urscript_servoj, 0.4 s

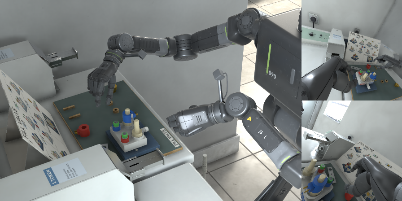R joints 33 49 -12 91 84 -58 -24, 557 -307 147, 31 34 -89, 75 48 45, 27, tips 15 18 124, 15 76 126, 6 43 74, -10 40 66, -22 39 60. L joints 68 37 -69 127 36 -60 116, 430 -43 214, 7 -81 -58, -100 -8 0, 6, tips 15 -31 124, 15 -63 126, 6 -43 74, -10 -40 66, -21 -39 59. Torso joints 375. Base. Camera 1008 991 1141, -35 -73 -59, -89 46 -3
servoj([0.5837, 0.8558, -0.2150, 1.5962, 1.4702, -1.0040, -0.4198]) # right
rq_move(184) # right
set_thumb([0.015, 0.018, 0.124]) # right
set_index([0.015, 0.076, 0.126]) # right
set_middle([0.006, 0.043, 0.074]) # right
set_ring([-0.010, 0.040, 0.066]) # right
set_little([-0.022, 0.039, 0.060]) # right
servoj([1.1924, 0.6487, -1.2049, 2.2128, 0.6315, -1.0401, 2.0160]) # left
rq_move(238) # left
set_thumb([0.015, -0.031, 0.124]) # left
set_index([0.015, -0.063, 0.126]) # left
set_middle([0.006, -0.043, 0.074]) # left
set_ring([-0.010, -0.040, 0.066]) # left
set_little([-0.021, -0.039, 0.059]) # left
set_torso([0.375])
set_base([0.000, 0.000, 0.0000])

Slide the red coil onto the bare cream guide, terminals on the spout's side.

servoj([0.7269, 0.8011, -0.2879, 1.3775, 1.5715, -1.1687, -0.8561]) # right
set_thumb([0.016, 0.018, 0.124]) # right
set_index([0.015, 0.075, 0.126]) # right
set_middle([0.006, 0.044, 0.074]) # right
set_little([-0.021, 0.039, 0.060]) # right
servoj([1.1923, 0.6493, -1.2047, 2.2139, 0.6315, -1.0401, 2.0162]) # left
rq_move(237) # left
set_thumb([0.016, -0.031, 0.124]) # left
set_index([0.015, -0.062, 0.125]) # left
set_base([0.000, 0.000, 0.0003])
